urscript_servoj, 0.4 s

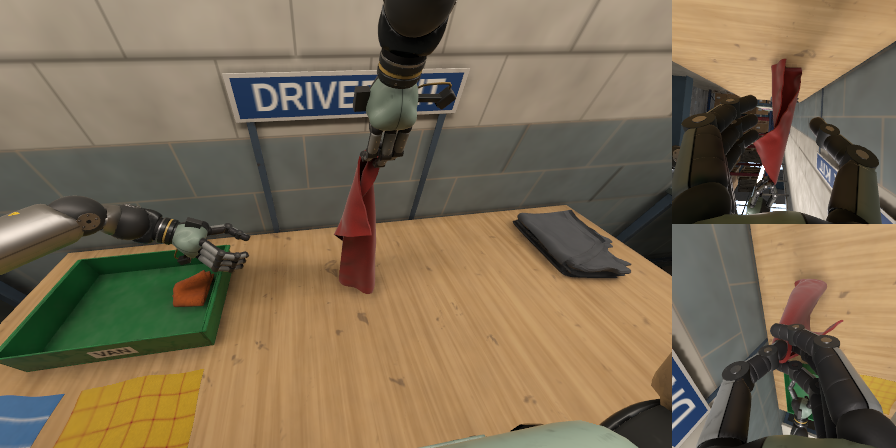R joints 152 27 -118 102 -75 34 -20, 539 -147 475, 34 -1 -94, -94 -1 -34, 0, tips 0 -4 144, 23 -5 143, 0 11 149, -23 -7 142. L joints 92 63 -101 96 -38 46 -37, 558 179 231, 1 -86 -51, 100 2 0, 61, tips 0 40 145, 23 -38 147, 0 -39 147, -23 -38 147. Torso joints 737. Base. Head -8 42. Camera 138 -10 670, 73 -10 -67, -14 -99 0
servoj([2.6483, 0.4630, -2.0623, 1.7823, -1.3165, 0.5942, -0.3453]) # right
rq_move(255) # right
set_thumb([0.000, -0.004, 0.144]) # right
set_index([0.023, -0.005, 0.143]) # right
set_middle([0.000, 0.011, 0.149]) # right
set_ring([-0.023, -0.007, 0.142]) # right
servoj([1.6066, 1.0981, -1.7599, 1.6714, -0.6571, 0.7971, -0.6518]) # left
rq_move(132) # left
set_thumb([0.000, 0.040, 0.145]) # left
set_index([0.023, -0.038, 0.147]) # left
set_middle([0.000, -0.039, 0.147]) # left
set_ring([-0.023, -0.038, 0.147]) # left
set_torso([0.737])
set_base([0.000, 0.000, 0.0000])
set_head([-0.1407, 0.7344])

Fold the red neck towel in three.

set_thumb([0.000, 0.012, 0.134]) # right
set_index([0.023, -0.005, 0.142]) # right
set_middle([0.000, -0.007, 0.142]) # right
set_ring([-0.023, -0.008, 0.142]) # right
rq_move(133) # left
set_thumb([0.000, 0.039, 0.145]) # left
set_middle([0.000, -0.038, 0.147]) # left
